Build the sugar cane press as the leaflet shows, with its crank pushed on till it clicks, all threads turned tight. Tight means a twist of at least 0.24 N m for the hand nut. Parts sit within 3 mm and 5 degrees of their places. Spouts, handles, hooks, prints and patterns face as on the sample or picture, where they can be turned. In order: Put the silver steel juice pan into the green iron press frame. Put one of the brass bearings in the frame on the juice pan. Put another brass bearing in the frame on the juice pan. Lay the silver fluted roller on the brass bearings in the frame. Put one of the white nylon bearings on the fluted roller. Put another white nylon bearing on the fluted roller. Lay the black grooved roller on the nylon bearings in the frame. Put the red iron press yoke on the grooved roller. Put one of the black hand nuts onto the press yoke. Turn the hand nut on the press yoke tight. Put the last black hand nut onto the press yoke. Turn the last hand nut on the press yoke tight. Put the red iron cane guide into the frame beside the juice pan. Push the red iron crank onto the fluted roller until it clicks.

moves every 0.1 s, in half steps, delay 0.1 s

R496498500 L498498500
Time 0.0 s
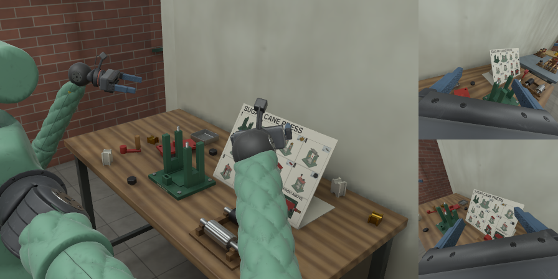C524 R536599486523522595596478482110e512613311 L435610616598518496496504400110e314704604

B499498506
B495493520
R498496498 B491486537
B488481550
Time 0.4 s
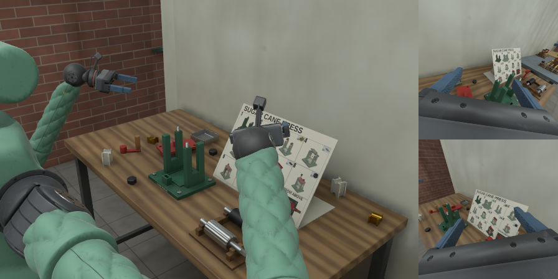C524 R535600491518522596597478487110e516613314 L428610617598519500500503400110e309704601

B486479557
B486480555
B488482548
L498500502 B492488533
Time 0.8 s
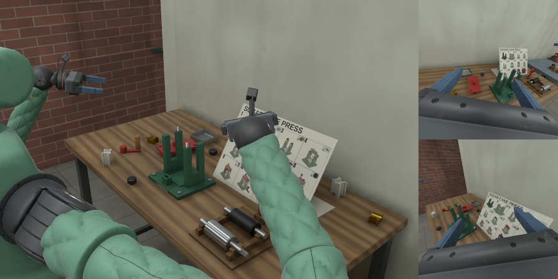C524 R527599507502522598597478503110e537613329 L401610613597518517516504401110e287704579

B497495515
hold
hold
hold
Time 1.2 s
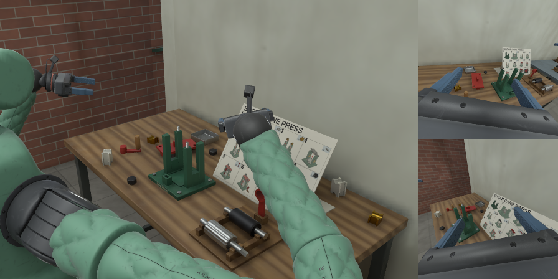C524 R525600511498522598597478507110e545614336 L394610612596519521521504402110e280704570

hold
hold
hold
hold
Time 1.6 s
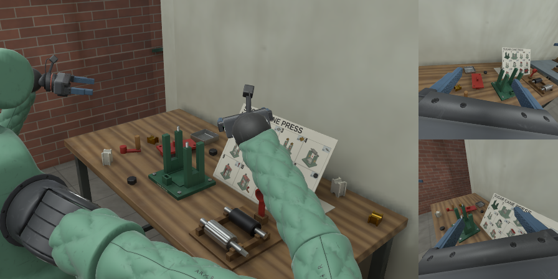C524 R524599511498522598597478507110e545613336 L394610612596518521521504402110e279704570

hold
hold
L506502501498498504500
L517506506495494508500
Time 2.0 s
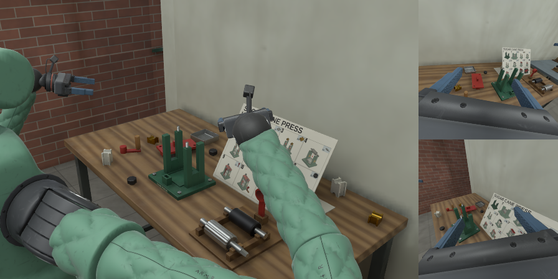C524 R524599511498522598597478507110e545614336 L395610612596519521521503402110e279704570

L535512512493490511500
L548520517490486517500
L556524520488484521500
L562526521487482523500e534450558
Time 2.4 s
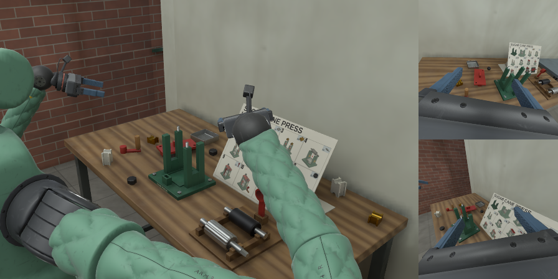C524 R525599511498522598597478507110e545614336 L404614615591531527529500404110e280698577

L566528521485480525500e552454562
L566526521485482525500e564454561
L564526521485482525500e572458558
L564526521485480525500e583464553
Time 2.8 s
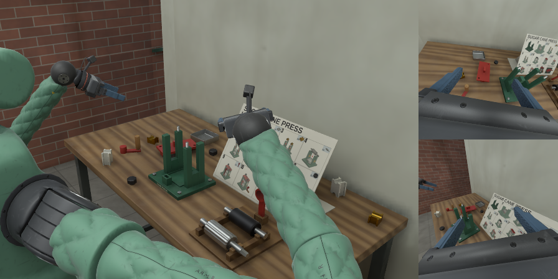C524 R525599511498522598597478507110e545613336 L419621620579550535542497409110e289687589

L564526519487482525500e591468548
L564526519487482525500
L562526519485482525500
L560524519485482523500
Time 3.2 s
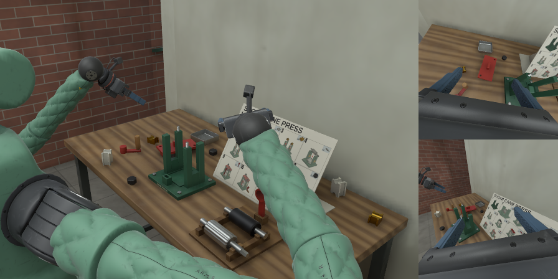C524 R525600511498522598597478507110e545613336 L434627624563567539555497417110e308679600

L556522518487482523500e569450534
L549518515488484519500e541432535
L531510509491490513500e523442527
L517508506495494508500e516464516
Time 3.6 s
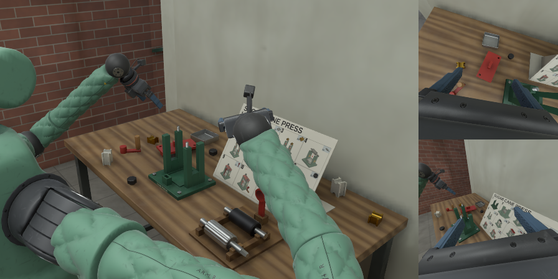C524 R525600511498522598597478507110e544613335 L447632628546580539566499425110e322668607

L506502503498496504500
L500498500
hold
hold
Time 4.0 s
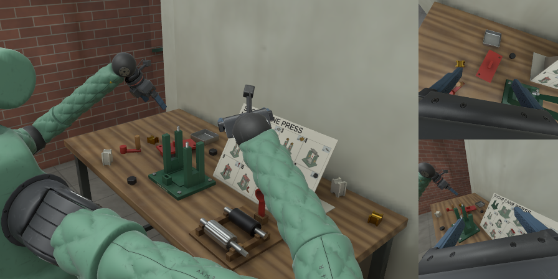C524 R525599511498522598597478507110e544613335 L448633629542582539567500426110e324663609

hold
hold
L494496499
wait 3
Le496490504
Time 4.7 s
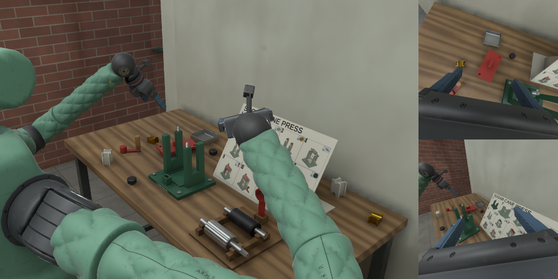C524 R525599511498522598597478507110e544613335 L448633629542582539567500426110e324663609

Le479466510
Le468450513
L496496500e471448511
Le471446511
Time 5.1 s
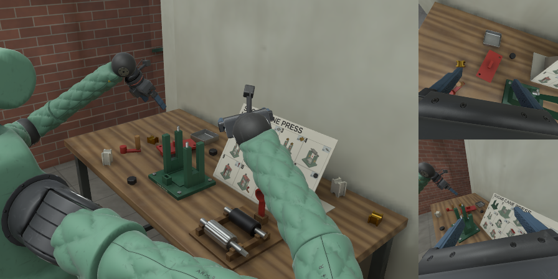C524 R525599511498522598597478507110e544613335 L448633629542582539568500426110e319656611

Le473446509
Le475448507
Le473442507
Le479446506
